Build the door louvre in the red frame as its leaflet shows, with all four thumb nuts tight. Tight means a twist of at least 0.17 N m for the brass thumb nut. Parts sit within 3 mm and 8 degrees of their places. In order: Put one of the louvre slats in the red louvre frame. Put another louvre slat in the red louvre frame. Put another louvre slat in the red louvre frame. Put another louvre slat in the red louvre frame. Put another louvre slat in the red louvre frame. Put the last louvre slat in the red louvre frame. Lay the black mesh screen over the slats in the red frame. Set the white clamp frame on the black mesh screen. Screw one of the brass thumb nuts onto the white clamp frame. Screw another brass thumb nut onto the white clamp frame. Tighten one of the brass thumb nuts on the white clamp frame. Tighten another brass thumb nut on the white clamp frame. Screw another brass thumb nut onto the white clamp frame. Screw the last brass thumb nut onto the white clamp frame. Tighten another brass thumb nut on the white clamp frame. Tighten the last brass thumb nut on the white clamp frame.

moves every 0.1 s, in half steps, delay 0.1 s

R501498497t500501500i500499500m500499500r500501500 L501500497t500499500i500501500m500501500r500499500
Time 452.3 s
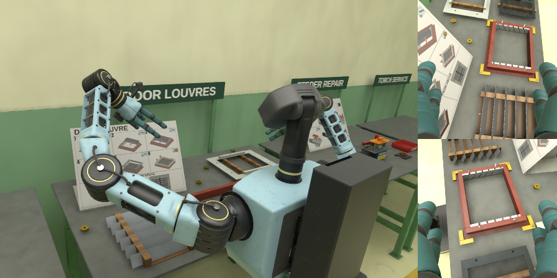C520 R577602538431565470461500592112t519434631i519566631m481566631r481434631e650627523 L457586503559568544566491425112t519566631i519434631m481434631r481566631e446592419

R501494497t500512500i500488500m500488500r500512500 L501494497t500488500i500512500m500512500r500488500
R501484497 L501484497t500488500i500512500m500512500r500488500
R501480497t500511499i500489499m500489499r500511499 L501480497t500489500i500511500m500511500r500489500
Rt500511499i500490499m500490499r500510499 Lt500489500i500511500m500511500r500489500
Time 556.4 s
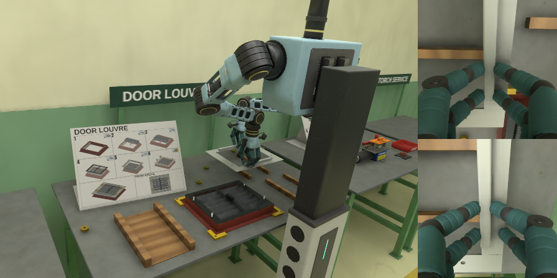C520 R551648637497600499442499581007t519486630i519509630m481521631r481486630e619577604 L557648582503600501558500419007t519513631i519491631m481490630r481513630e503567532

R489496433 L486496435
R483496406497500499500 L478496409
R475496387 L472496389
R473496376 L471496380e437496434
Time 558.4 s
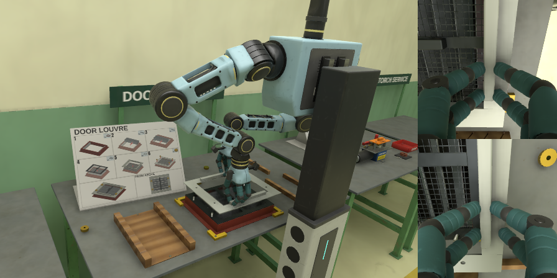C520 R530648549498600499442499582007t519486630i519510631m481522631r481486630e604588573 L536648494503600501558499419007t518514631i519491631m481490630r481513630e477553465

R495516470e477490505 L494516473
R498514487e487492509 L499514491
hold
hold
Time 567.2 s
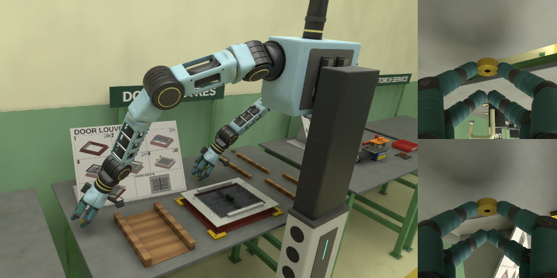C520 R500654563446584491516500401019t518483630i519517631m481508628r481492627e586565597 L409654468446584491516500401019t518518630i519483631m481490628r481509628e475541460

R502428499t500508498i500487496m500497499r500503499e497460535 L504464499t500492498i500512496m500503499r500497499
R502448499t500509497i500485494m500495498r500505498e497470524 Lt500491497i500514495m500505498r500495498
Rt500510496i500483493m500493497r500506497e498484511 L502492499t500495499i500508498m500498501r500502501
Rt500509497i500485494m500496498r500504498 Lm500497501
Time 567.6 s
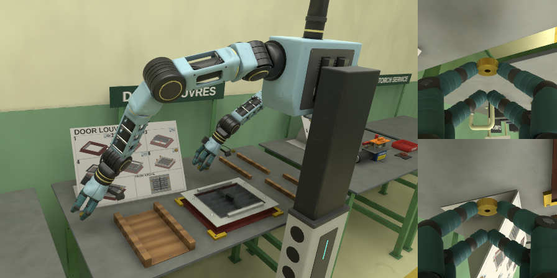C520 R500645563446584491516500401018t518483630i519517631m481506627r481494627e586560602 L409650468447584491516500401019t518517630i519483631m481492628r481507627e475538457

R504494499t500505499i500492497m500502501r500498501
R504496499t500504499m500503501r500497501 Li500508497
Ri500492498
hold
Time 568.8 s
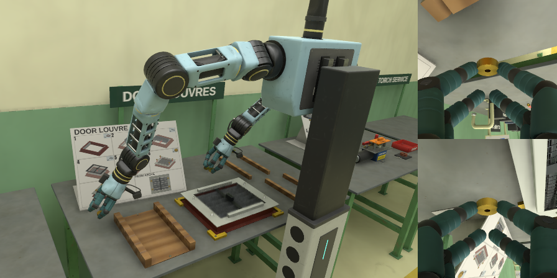C520 R520644551447584487524500403019t518482630i519517631m481508628r481492628e595563607 L431649472446584491516500401019t518518631i519483631m481490628r481510628e478533451

R635498425498484501500t500509497i500486494m500495498r500505498e556526516 L645488531t500491497i500514495m500505498r500494498
R637498424500484500500t500510497i500484494m500494498r500506498e553526508 L645490531t500490496i500516494m500506498r500494497
R635498425500484500500t500511496i500483493m500493497r500507497e550528503 L645490531t500489496i500518493m500506497r500494497
R637498424500484500500i500483493e551530497 L645490531m500506497r500494497
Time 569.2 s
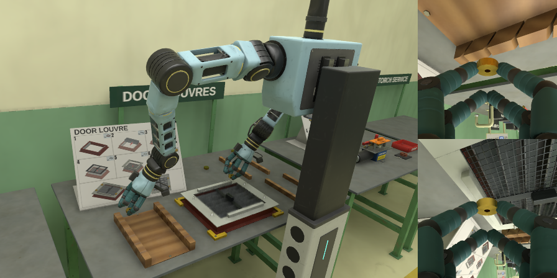C520 R541644540448584483532500405018t518483630i519517631m481506627r481494627e605567609 L453647477446584491516500401018t518517630i519483631m481494627r481506627e479531449

R635498425500486500500m500494497r500506497 L648490531
R630500428500486500500t500510497i500484494m500495498r500505498 L648488531
R619506433499486498500 L647490530
R591518449t500508497i500487495m500498499r500502499e547534481 L647490530e488558539
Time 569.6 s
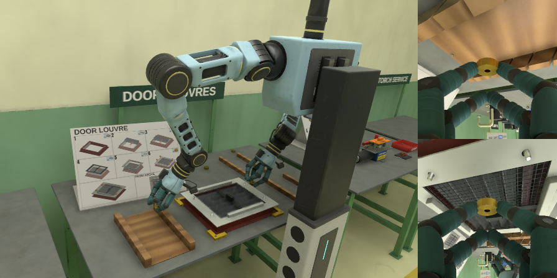C520 R560644528450584479539500408018t518483630i519517631m481506627r481494627e613572608 L476645481446584491516500401018t518517630i519483631m481494627r481506627e478536451

R562528466t500504499i500492497m500503501r500497501e548532478 L647490530e488570551
R534532482500496500500t500503499i500494498m500505502r500495502e538526482 L647490530
R517528493 L645490531
R508518497m500502501r500498501 L639494528
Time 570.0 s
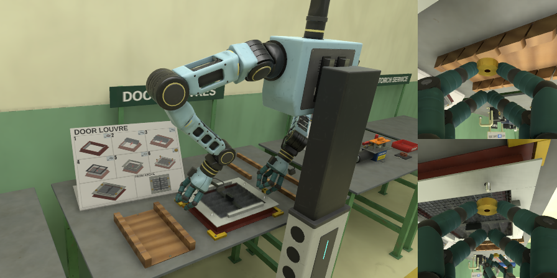C520 R566649525450584478541500409019t518482631i519517631m481510629r481490629e619577604 L498644486446584492516500401018t518517630i519483631m481494627r481506627e477547460

Rt500505499i500493498 L625498525
Rm500499499r500501499 L594512519
L561524512t500493497i500512495m500499500r500500501
L532530505t500496499i500507498m500495502r500505502
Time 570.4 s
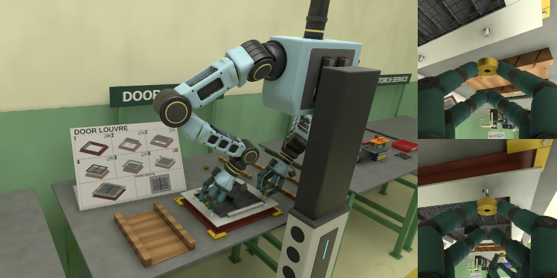C520 R566649525450584478541500409019t518482631i519518631m481510628r481490628e619577604 L512645488446584491516500401018t518517630i519483631m481493627r481506627e481561468

L514526503
Lt500494498i500510496m500499500r500501500
L503508501t500495498i500508497m500499500r500501500
hold
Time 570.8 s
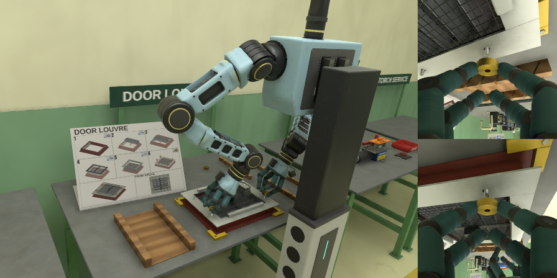C520 R566649525451584478541500409019t518482631i519518631m481509628r481491628e619577604 L513649489446584491516500401019t518518630i519483631m481490628r481510628e482564470

Lt500495499m500499501
hold
hold
hold
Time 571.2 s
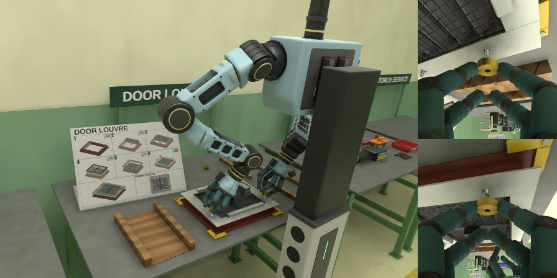C520 R566649525451584478541500409019t518482631i519518631m481509628r481491628e619577604 L514649489447584491516500401019t518518631i519483631m481489629r481510628e482564470

L500502500
R501502502 L500504500
R501506502 L500508500
R501510502 L503510501
R502512499 L503512501
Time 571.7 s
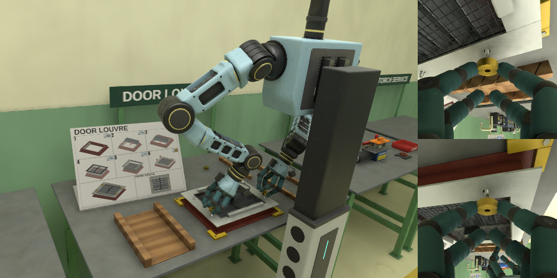C520 R566650525451584478541500409019t518482631i519518631m481509628r481491628e619577604 L513650489447584491516500401019t518518631i519483631m481489629r481510628e482564470

R502512499 L503512501
R502512499 L502512499
R503510501 L502510499
R503508501 L502508499
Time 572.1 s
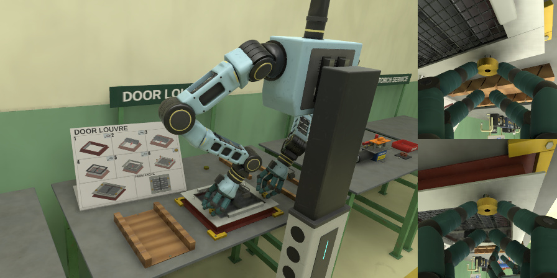C520 R566652525450584478541500409019t518482631i519518631m481509628r481491628e619578603 L513652489446584491516500401019t518518631i519483631m481489629r481510628e483565470

hold
Lt500494498i500509497m500501499r500499500
Lt500495498i500508498r500500501
hold
hold
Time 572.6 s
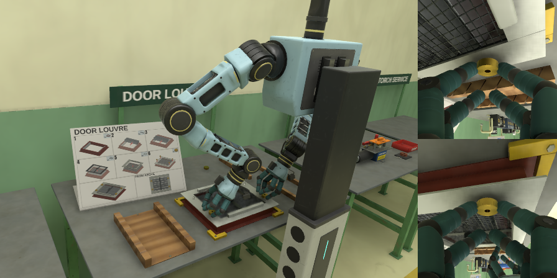C520 R566653525451584478541500409019t518482631i519518631m481509628r481491628e620578603 L513653489447584491516500401019t518518630i519483631m481490628r481510629e483565470

R500500500501522494500 L501500502501520494500t500494498i500509497r500499499e491488501
R498500501502548489500 L499500503501544487500e485470481
R496502505504584481500 L499502506499580477500e483444449
R496502508502612474500t500504498i500492497 L498502508495606467500e482418423
R497502509499632469500t500505498i500490497m500498500r500502500 L499504510488626464500e484404417
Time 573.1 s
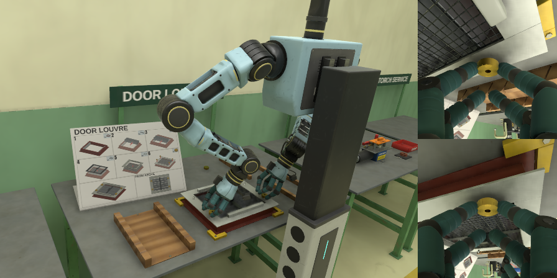C520 R565653526452587492515499401019t518483631i519518631m481509628r481491628e623584595 L513653490453588504490499400019t518518630i519483631m481490628r481509628e480559465

R499502513493642468500t500506498i500488496m500497499r500503499 L502502513483636463500t500492498i500511496m500503499r500497499e485400431
R503502515489646469500t500509497i500484494m500493497r500507497 L504502514478640467500t501491497i499514495m500505498r500495498
R506502516483646471500t500510496i500483493m500492496r500508496 L507502514473640470500t501490496i499516493m500507497r500493497
R510504515477646477500t500511495i500482492r500508496e523520415 L512504514468638478500t500489496i499518493m500507497r500493497
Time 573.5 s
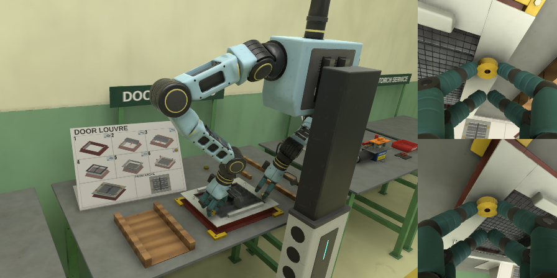C520 R565654528473595517443499418018t518483630i519517631m481506627r481493627e626591578 L514654492480596519427498432018t518517630i519483631m481493627r481507627e478545456

R514504514472646480500t500511496i500483493r500506497e530514430 L516504513467638483500t500488495i499520491m500508496r500493496e489484509
R518504512471646488500e540508440 L520502508476638492500i500522491r500492496e494496509
R520502508471646493500t500512496i500481493m500492497r500507497e549506444 L521500503485638496500
R524502503480644499500 L522498497494638499500
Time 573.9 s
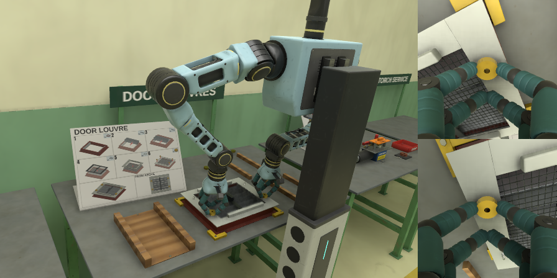C520 R568654530497599514401499483018t518483630i519517630m481506627r481494627e631593567 L516655494500600510400500500018t519516630i519483631m481494626r481506627e477543457

R523500499490644499500 L520498494497640499500m500508496e500500500
R522500493497644499500 L519498490500640500500
R519500490500644500500t500511496i499483493m500494497r500507497 L517498486500640500500
R517500486503644501500t500510496i499484493m500495497r500506497 L513498484500638500500e500500500
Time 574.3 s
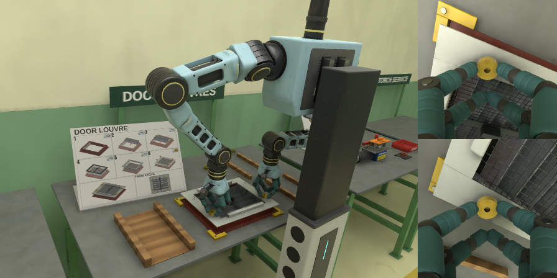C520 R571655530505600506419501558018t518483630i519517631m481505627r481494627e638592556 L519655493506600506427501568018t519517630i519483631m481494626r481505627e477543458

R515500483503646501500i499485494m500496498r500505498 L509498482500638500500e502500499
R511500481502646499500t500509497i499485494r500504498 L507498481500634500500
R508500480500646500500i499485494m500496498e520474417 L502498482500628500500t500490497i500516493m500506497r500494497
R504500481500644500500t501510497i499485494r500505498e514472419 L500498486500604500500t500496499i500505498m500502499r500498499
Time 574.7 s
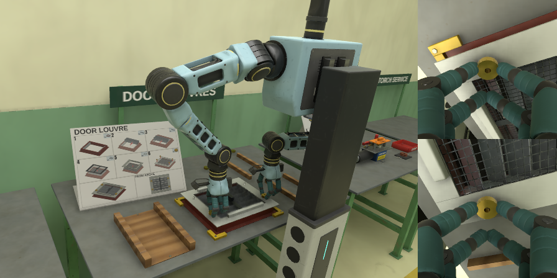C520 R572655527509600500494501600018t518483630i519517631m481506627r481493627e642589542 L521655489509600500501500600018t519517630i519483631m481494626r481506627e476543458

R498498479500644500500e509468420 L501498490500578500500t500501500i500499500m500499500r500501500
R495498482500640500500e504464418 L501498494500546500500t500503500i500497500m500497500r500503500
R493500483502634499500t500508497i499489496m500497498r500504498e501464425 L501500497500524500500t500505500i500495500m500495500r500505500
R492500488503608501500t500503499i500496499m500499499r500501499e499474448 L502500499t500507500i500494500m500489502r500512502
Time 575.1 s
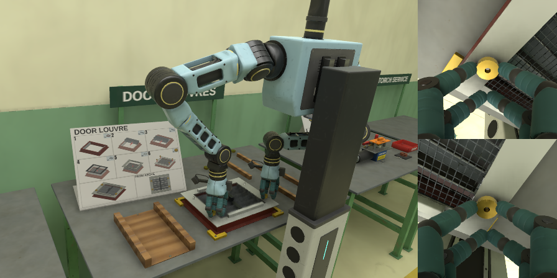C520 R572655524507600494558501581018t519482631i519516631m481506627r481493627e643584530 L520655488508600497533500594023t519520630i519481631m481491627r481508627e476543459

R494500492503580501500t500499500i500501500m500501500r500499500e498482468 Lt500504500m500488503r500513503
R497500495501548502500t500497500i500503500m500503500r500497500 Lm500489503r500512503
Rt500496500i500505500m500505501r500495501 Li500499500m500493502
Rt500494500i500507500m500512502r500488502 Lt500500501m500495502r500505502
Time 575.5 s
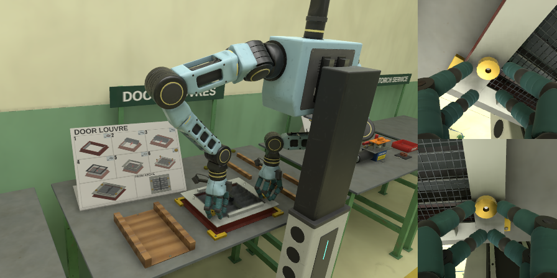C520 R571655522504600493588500548025t519479631i519519631m481509627r481491628e643582525 L520655488508600497536500593033t519525630i519475631m481479630r481522630e476543459

Rt500494500i500505500m500513503r500487503
Rt500499500m500511502r500489502
Rm500507502r500493502
Rm500504501
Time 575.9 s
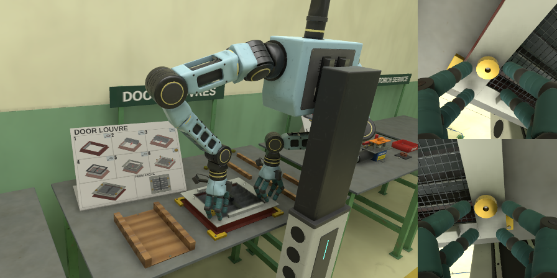C520 R571655522504600493588500547033t519474631i519524631m481521630r481479630e643582525 L520655488508600497536500593033t519525631i519475631m481476631r481524631e476543459

Rm500503501
L501498502
Rr500499500
R499500503
L501500502
hold
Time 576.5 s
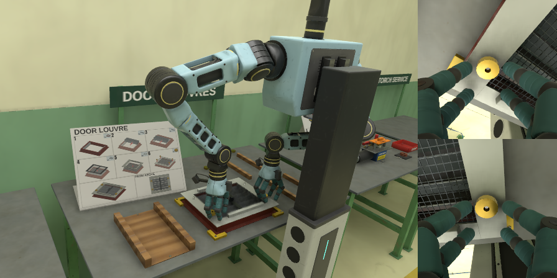C520 R570655522504600493588500547032t519476631i519524631m481524631r481476631e643582525 L520655488508600497536500593033t519525631i519475631m481476631r481525631e476543459

hold
hold
R502498506500478500500 L497498507500476500500
R501498512500454500500 L492498510500448500500
R498498516500418500500 L489498512500410500500
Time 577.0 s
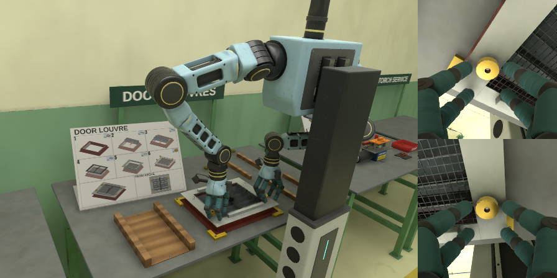C520 R570655523504600493586500552032t519476631i519524631m481524631r481476631e642582527 L520655488509600497530500595033t519525631i519475631m481476631r481525631e476543458

R498498518500392500500 L488498511498378501500
R499500517500372500500e485538575 L491498511501358502500
R502500513500364500500e485536582 L494498509499348503500
R502502511500360500500e483532583 L496498508500344500500
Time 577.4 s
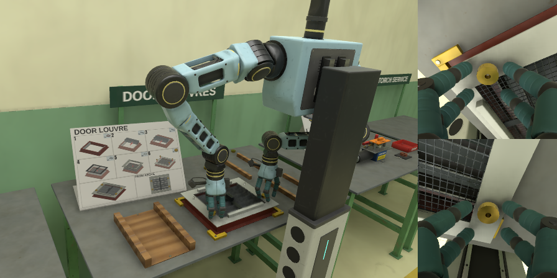C520 R570654525507600497544500590032t519476631i519524631m481524631r481476631e641588537 L518654490508600502468500595033t519525631i519475631m481476631r481525631e477542455

R504502509499360498500e481526580 L497498507500344500500
R503502508499358498500e478522579 L496500505500344500500
R501502509499360498500 L495500503500344500500
R500500507499360498500 L494500502500342500500
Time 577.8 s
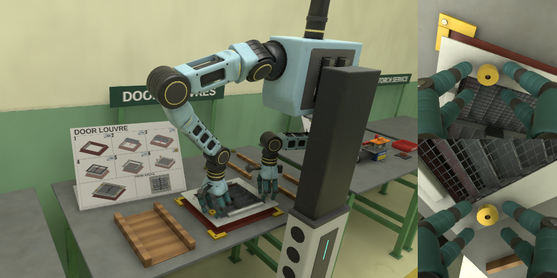C520 R570655527508600503469499595032t519476631i519524631m481524631r481476631e638592549 L517654491504600507408500539033t519525631i519475631m481476631r481525631e478542454

R497500507499360498500 L493500500500342500500
R496500505499358498500 L494500499500342500500
R496500505500358500500e467504577 L493498497500342500500
R495500503498360501500 L495498496499342503500
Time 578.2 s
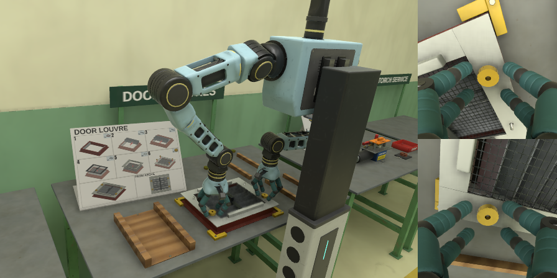C520 R569655528503600508408500538032t519476631i519524631m481524631r481476631e634593561 L516655491496600507416501446033t519525631i519475631m481476631r481525631e480543453

R495500503497360499500 L497498495499342503500
R496502501499360498500 L498500494498344501500
R494500499499360498500 L500500493500344500500e501508504
R495500496500360500500 L502500492500344500500
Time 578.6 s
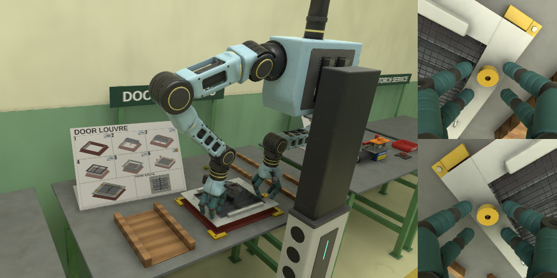C520 R568655528497600508404500472032t519476631i519524631m481524631r481476631e628592572 L515654490492600502475500403033t519525631i519475631m481476631r481525631e480545453

R495500496500360500500 L503498493501342502500
R493500497500358500500e443476566 L502500489500342500500
R489502498499360498500 L502500484498344501500
R486502493499362498500 L504500481498348501500
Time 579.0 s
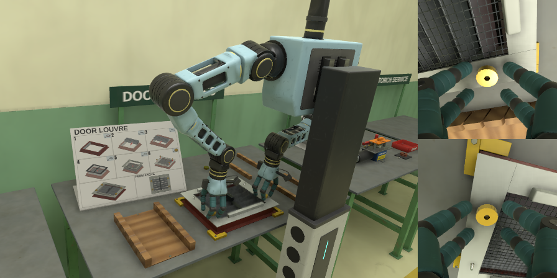C520 R566655527492600504459500409032t519476631i519524631m481524631r481476631e620589582 L515655488494600494565500424033t519525631i519475631m481476631r481525631e480546453

R486502490499370498500t500504500i500496500m500495500r500505500 L506500479498356501500t500495500i500505500m500505500r500494500
R489500488500394500500 L509500484500382500500
R496500491500422500500t500504500i500496500m500495500r500505500 L511500491500412500500t500494500i500505500m500505500r500494500
R501498494500454500500t500504500i500496500m500495500r500505500 L508500497501448502500t500494500i500505500m500505500r500494500
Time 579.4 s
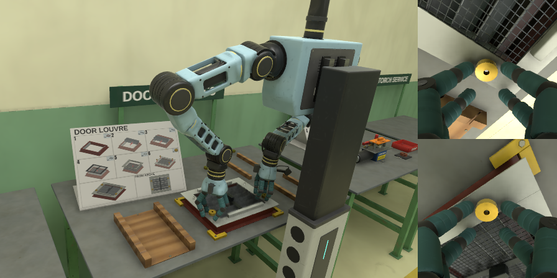C520 R564655525492600499519500402025t519480631i519521631m481520631r481480631e611585588 L516655485499600492598499483024t519520631i519480631m481480631r481519631e481545451

Rt500504500i500496500m500495500r500505500 Li500505500m500505500
Rt500502500i500500501m500499500r500501500 Lt500497499i500505499m500505499r500495499
R502500499t500504498i500492497m500493497r500507497 L502498499500496500500t500492496i500513495m500511495r500488495
Rt500509496i500485494m500487494r500513494 Lt500488495i500518492m500515493r500484492
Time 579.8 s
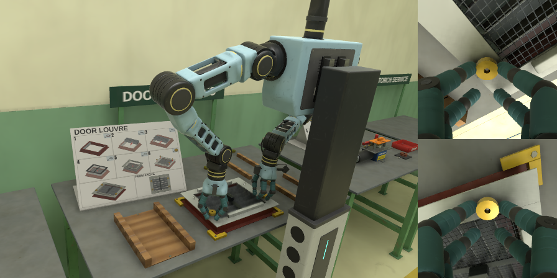C520 R564655525492600498529500404022t519482631i519519631m481516631r481484631e610584589 L516655485500600492600500494019t519517631i519482631m481487630r481512630e481545451

Rt500512495i500480491m500482492r500518492 Lt500490496i500515494m500510495r500489495
Ri500481492r500513494 Lt500489496i500516494m500506498
Rt499513496i500479492m500490496r500510496 L503498501
R498498501500510500500t499514495i500479491m500490495r500510495 L500498500500514500500
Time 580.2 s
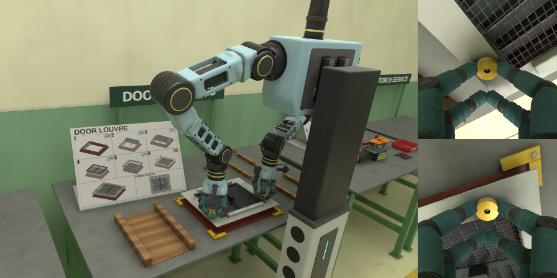C520 R564655525492600498529500404018t519483630i519517630m481506627r481494627e610584589 L516655485500600491600500494018t519517631i519483631m481493627r481506627e481544451

R498498504500530500500 L498498501500536500500
R498498508500562500500m500490495r500510495 L492498503500570500500t500490497i500515495m500504499r500496499
R499498513500596500500 L487498506500606500500i500514495m500503499
R502498518500620500500t500513495i500480492m500491496r500509496 L485498510500632500500t500491497r500497499
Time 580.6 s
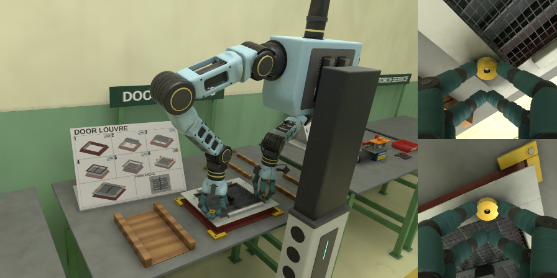C520 R564655526492600499511500401018t518483630i519517630m481506627r481494627e613586586 L515655485498600492596499472018t519516631i519482631m481493628r481506628e481545451

R505498518500634500500 L486500514500648500500t500492497i500513495m500502499r500498499
R508498519501640502500 L488500518500654500500t500493498i500512496m500501500r500499500
R512498518501642502500e554522452 L492498520500656500500i500511496m500499500r500499500
R515498516501642502500t500512496i500481492m500492496r500508496 L496498522502658499500t500493498i500510497r500500499e492496510
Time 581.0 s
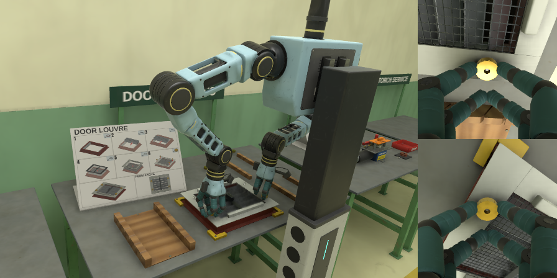C520 R565655528494600504444500417018t519483630i519517630m481506627r481494627e622590579 L513655487493600496548499412018t519517631i519482631m481493628r481506628e481545452

R517498515500642500500 L499498524500658500500t500494498r500501500
R519498511500642500500i500482493m500493497 L504498524500658500500i500509497
R522498507502642499500t500512496r500507497 L510500522500656500500
R524498503502640499500i500483493 L515500519500656500500t500493498i500510497m500501500r500499500
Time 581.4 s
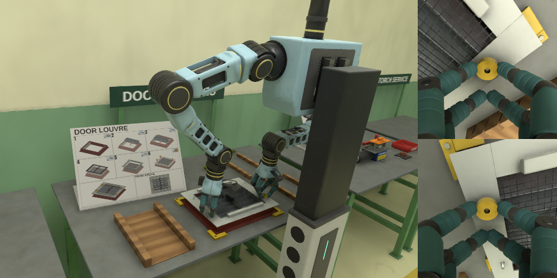C520 R567655530498600507402500480019t519482631i519517630m481506627r481494627e630592570 L512655491492600503465500406019t519517631i519482631m481492628r481507628e479544453

R523498499502640499500t500511496m500494497r500506497 L518498517500656500500
R521500496500640500500e540498430 L520498513500658500500
R522500493503640501500i499484493e536494428 L524498511500658500500
R519498490503640501500i499484494m500495498r500505498e532492426 L525498505500658500500
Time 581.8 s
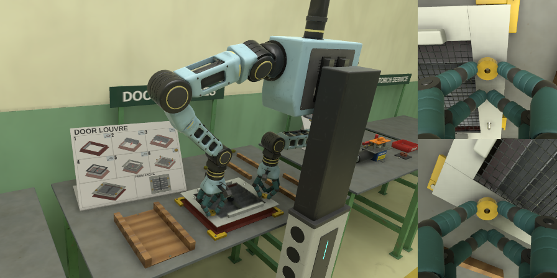C520 R570655530505600506415501553019t519483631i519517631m481506627r481494627e637593559 L515655493497600507407500464019t519517631i519482631m481492628r481507628e479544454

R517498486502640499500e530488422 L526498500500656500500i500509497m500499500
R513498484500640500500t500510497i499484494 L524498493500656500500t500494498r500501500
R509498482500640500500 L522500490500658500500i500508497
R507498481500640500500 L520500487500658500500
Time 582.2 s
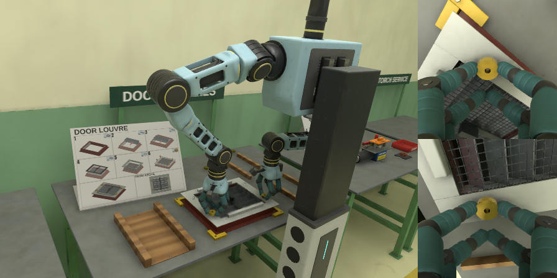C520 R572655527508600501485501599019t519482631i519517631m481506628r481494628e641590546 L519655493505600507417500556019t519517631i519483631m481491628r481507628e478544455

R501498480500640500500i499486495m500496498r500504498e512472417 L516498485500658500500e489496517
R497498481502638499500t500510497i499486495e509470420 L512498482500656500500t499492498i500510497m500501500r500499500
R495498482502634499500i499487495e504468423 L508498480499652498500i500511496m500502499r500498499
R494500484502618499500t500505498i500493497m500498499r500502499e501468432 L504498481499632498500t500496499i500506499m500501500r500499500e496498505
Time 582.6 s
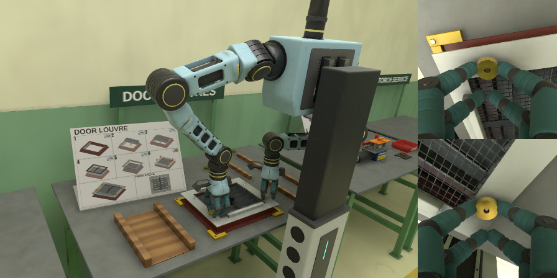C520 R572655524508600495549500587019t519482631i519517631m481506628r481494628e643586533 L521655491508600502477500597019t519517631i519482631m481491628r481507628e477543458

R495500489501592502500t500499500i500499500m500499500r500501500 L502498484499604498500t501501500i500501500m500499500r500501500
R497498492501562502500t500498500i500502500m500502500r500498500 L502498489500570500500t500503500i500498500m500497501r500503501
Rt500496500i500504500m500504500r500496500 Lt500505500i500496500m500495501r500505501
Rt500494500i500508500m500512501r500489501 L502500499t500507499i500493499m500489501r500512501
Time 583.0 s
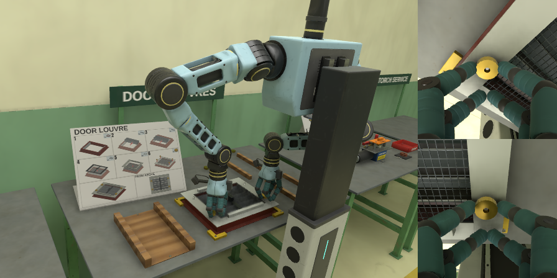C520 R571655522504600493585500552024t519479631i519519631m481508628r481492628e643582527 L521655488508600497533500594024t519520631i519480632m481489629r481509629e476543458

Rt500494500i500505500m500513502r500487502 Lt500505500i500495500m500489502r500513502
Rt500498500m500512502r500488502 Lm500490502r500511502
Rm500508502r500492502
R500500500500500500500 Lm500496501r500504501
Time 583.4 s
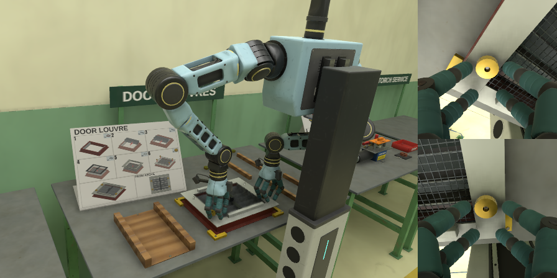C520 R571655522504600493586500551034t519475631i519524631m481522630r481479630e643582526 L521655488508600497535500594034t519525631i519475631m481478631r481522631e476543458

R501500504500488500500r500497501 L499498503500488500500
R499500510500468500500 L496498508500464500500
R498498516500436500500 L491498511500430500500m500499500
R496498519500402500500m500501500 L486498512500392500500r500501500
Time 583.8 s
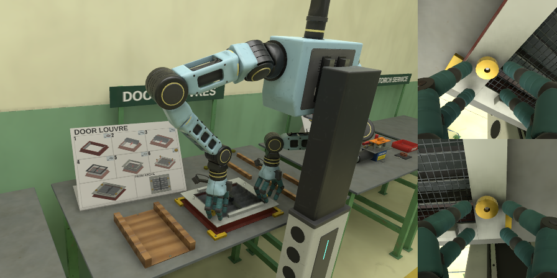C520 R571655523505600493581500558033t519475631i519524631m481524631r481476631e642583528 L520655489508600498526500597034t519525631i519475631m481476631r481524631e477543458

R495498518500376500500e484536573 L486498512500364500500
R498498516500364500500e482536581 L491498508500348500500
R501500512500358500500e481532584 L493498507498342501500
R502502511499356498500e480528583 L494498506500340500500
